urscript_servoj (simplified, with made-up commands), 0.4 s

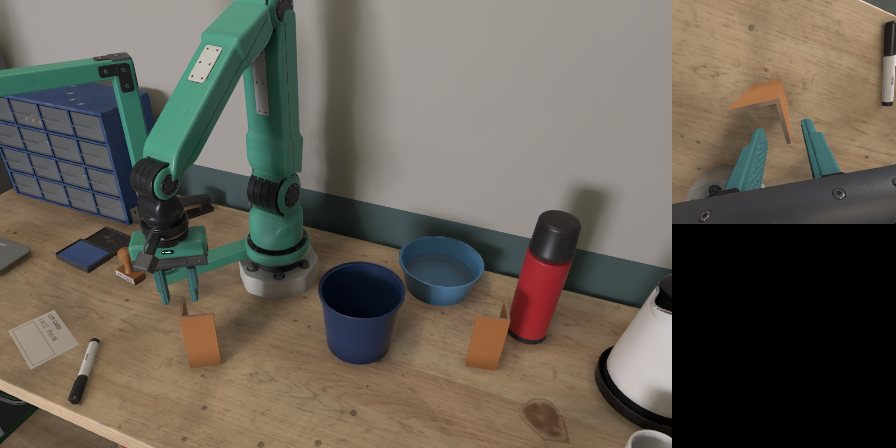R joints 63 -6 135 51 -41, 126 -243 149, 0 0 -100, -37 -93 0, 36. Camera 792 -363 712, -70 45 -55, 53 85 1
servoj([1.0919, -0.1095, 2.3645, 0.8857, -0.7090])
rq_move(172)

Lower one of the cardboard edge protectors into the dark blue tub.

servoj([1.0911, -0.0861, 2.3773, 0.8491, -0.7088])
